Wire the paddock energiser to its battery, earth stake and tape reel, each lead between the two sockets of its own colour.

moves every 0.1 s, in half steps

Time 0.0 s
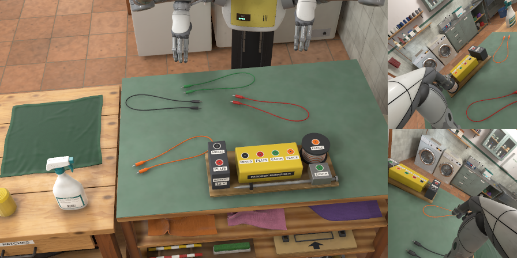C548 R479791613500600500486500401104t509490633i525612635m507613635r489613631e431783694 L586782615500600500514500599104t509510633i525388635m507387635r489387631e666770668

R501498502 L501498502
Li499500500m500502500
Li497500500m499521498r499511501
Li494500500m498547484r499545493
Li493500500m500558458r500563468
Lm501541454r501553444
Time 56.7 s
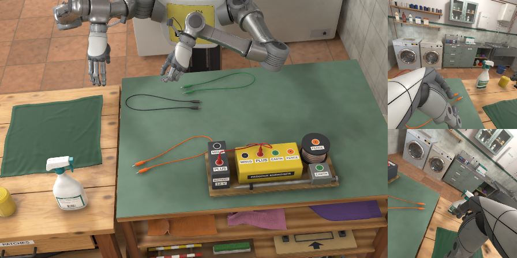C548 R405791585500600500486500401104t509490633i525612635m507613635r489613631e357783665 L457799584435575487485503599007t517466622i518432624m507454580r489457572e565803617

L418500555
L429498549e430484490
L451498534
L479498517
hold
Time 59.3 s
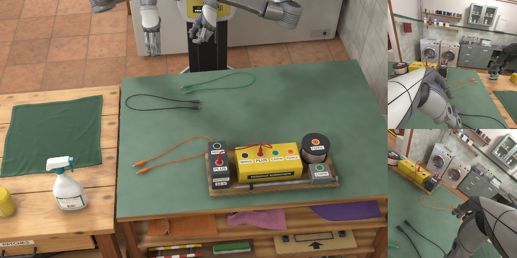C548 R450790624500600500505500400104t509490633i525612635m507613635r489613631e388783693 L485799639438574475466503594007t517466622i518432624m507454580r489457572e587801679

B472506515
B485504508
hold
hold
hold
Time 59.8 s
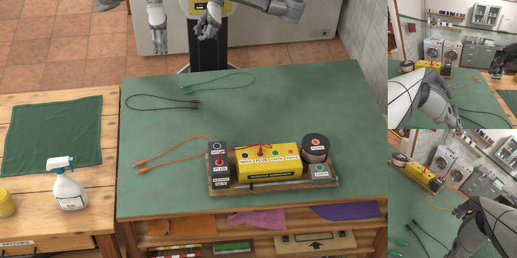C548 R456791628500600501508501400104t509490633i525612635m507613635r489613631e393783697 L490800645439575474463502593007t517466622i518432624m507454580r489457572e592801689

hold
hold
hold
hold
L502504502
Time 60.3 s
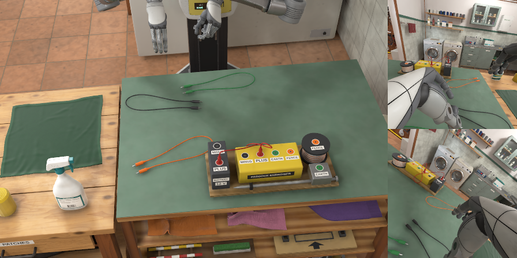C548 R456791629500600500508500400104t509490633i525612635m507613635r489613631e392783697 L490799645439575473463503593007t517466622i518432624m507454580r489457572e592800689

L500524502
L500548502
L502572500
L502584498
L502592498e510566502
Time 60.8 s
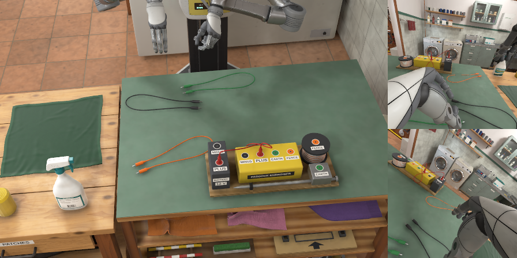C548 R456791629500600500508500400104t509490633i525612635m507613635r489613631e392783697 L490815645439575473463503593007t517466622i518432624m507454580r489457572e593810689

L500596500e511562504
L500594500e509566507
R503496504 L502590498e509566509
L502582500e505560509
L502572500e505552509
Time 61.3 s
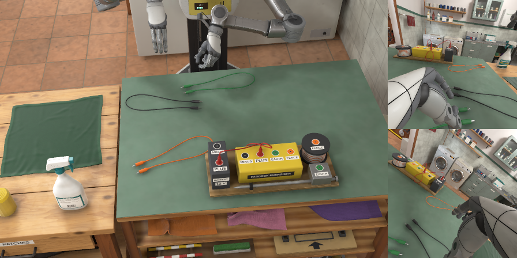C548 R456791629500600500508500400104t509490633i525612635m507613635r489613631e392783697 L490839644439575473463503593007t517466622i518432624m507454580r489457572e595826690

L500560500e505544509
L500548500e503536508
L500528502e503524506
Le500508502
L502498502
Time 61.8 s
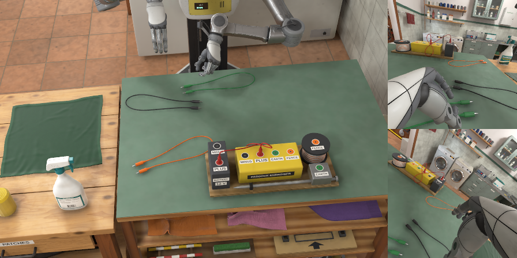C548 R456791629500600500508500400104t509490633i525612635m507613635r489613631e392783697 L489847644439575474463503593007t517466622i518432624m507454580r489457572e596833692

hold
hold
hold
L481514495500500502500
L459532486502500502500
L447544484502500502500
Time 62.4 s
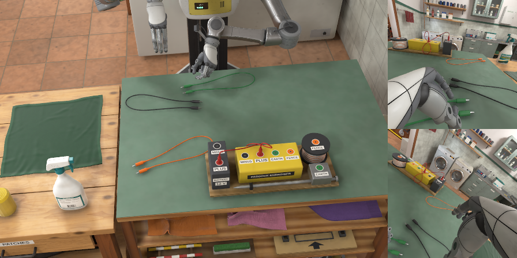C548 R456791629500600500508500400104t509490633i525612635m507613635r489613631e392783697 L484852641438574474463501593007t517466622i518432624m507454580r489457572e592836691

L451546485502500502500e459526494
L468546491e476524500
L487542496
L498534500
L500524502
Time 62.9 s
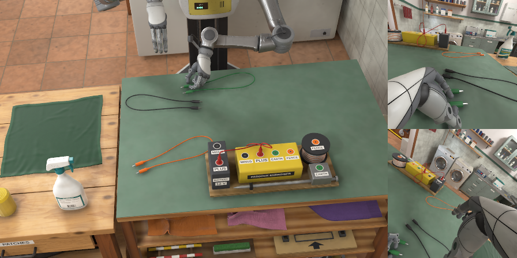C548 R456791629500600500508500400104t509490633i525612635m507613635r489613631e392783697 L478863639438574475463500593007t517466622i518432624m507454580r489457572e585842691

L500512502
hold
hold
Lt500498500i500502500
Lt501495500i501505500
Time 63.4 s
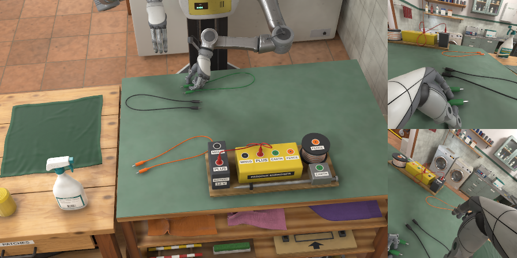C548 R456791629500600500508500400104t509490633i525612635m507613635r489613631e392783697 L478863639438574475463500593006t517465622i518433624m507454580r489457572e585843691

Li501505500
Lt501495500i501506500
Lt500499500i500501499
Lt501492497i501508496m500499499r500500498
Lt502485494i503515492m500500497r500500497
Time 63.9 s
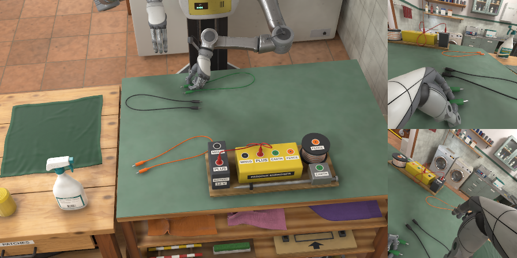C548 R456791629500600500508500400104t509490633i525612635m507613635r489613631e392783697 L478864639438574475463500593000t518461622i519437624m507453579r489457571e585843691

Lt502485494m500500496r500500497
Lt501486495r500500497
Lt501486495m500500497r500500497
Lt501486495m500500497r500500497
Lt500491497i499509496m500500497r500500497
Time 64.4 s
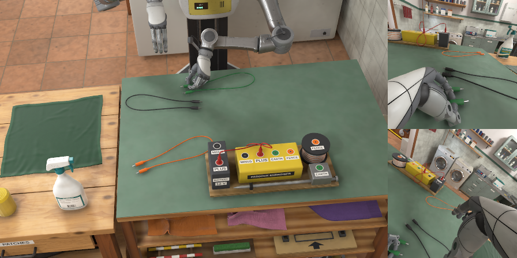C548 R456791629500600500508500400104t509490633i525612635m507613635r489613631e392783697 L478864639438574475463500593000t518460622i521438623m507453574r489457566e585843691

Lt501491497m500500497r500499497
Lt501491497m500500497r500499497
Lt501491497m500500497r500499497
Lt501490496m500499497r500499498
Lt501489496i502511495r500499498
Lt501489496r500498499
Lt501489496m500499499
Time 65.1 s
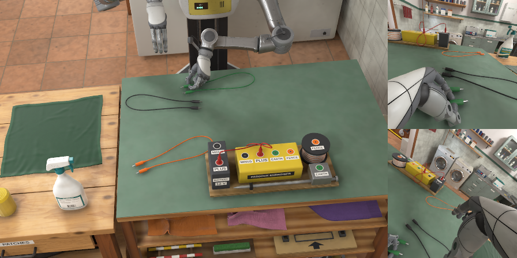C548 R456791629500600500508500400104t509490633i525612635m507613635r489613631e392783697 L478864639438574475463500593000t518461622i519438624m507452569r489454561e585843691

hold
hold
L503490504t501485494i503514492
L503482504t501484494i503515492
L502474502t502484494
L502472502t502484493
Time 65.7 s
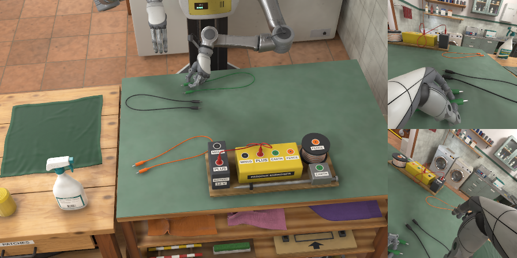C548 R456791629500600500508500400104t509490633i525612635m507613635r489613631e392783697 L478860640438574475463500593000t518460622i519438623m507451568r489453560e585842691

L500480502t502484493i503515492
L500490502t502484493
Lt502484494
Lt502485494
L502496502t502485494
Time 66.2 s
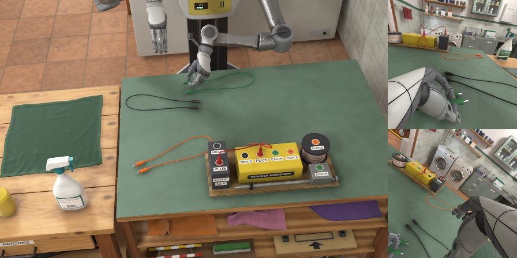C548 R456791629500600500508500400104t509490633i525612635m507613635r489613631e392783697 L478859639438574475463500593000t518460622i521438624m507451568r489453560e585841691

L504482501t502485493e503484495
L506464501t502484493
L512446500
L522432497
L533418493500502498500e526446496
